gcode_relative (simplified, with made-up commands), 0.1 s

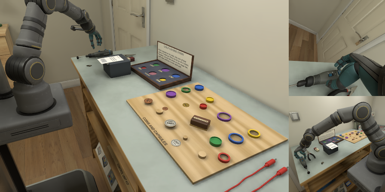R 424 424 73, 6 2 -100, 72 69 5, 44, tips 13 11 105, 18 68 105, 4 69 105. Base. Camera 135 -854 456, 37 78 -50, 90 -43 0

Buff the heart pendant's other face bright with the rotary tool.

G91 G1 X2.2 Y-0.2 Z-1.3 A-0.2 B0.1 C4.0 S40.0
M100 (thumb) 0.0 3.3 0.0
M100 (index) 0.0 -3.0 0.0
M100 (middle) 0.0 -1.6 0.0
